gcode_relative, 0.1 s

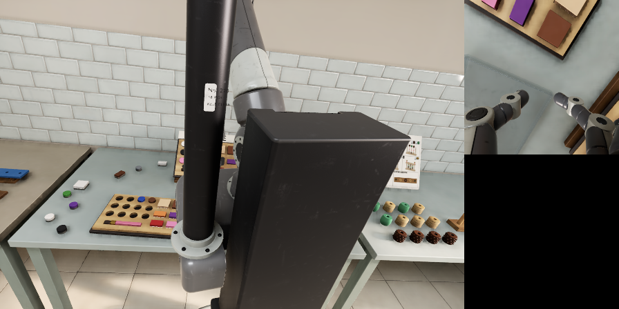R 413 54 85, 5 1 -100, 97 22 5, 39, tips 0 -33 176, 30 125 157, 0 30 178, -30 124 157. Base. Camera -347 206 689, 84 -27 -48, -24 -96 11

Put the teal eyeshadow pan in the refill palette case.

G91 G1 X-6.6 Y-23.7 Z0.2 A0.1 B-0.1 C-1.7 S38.9
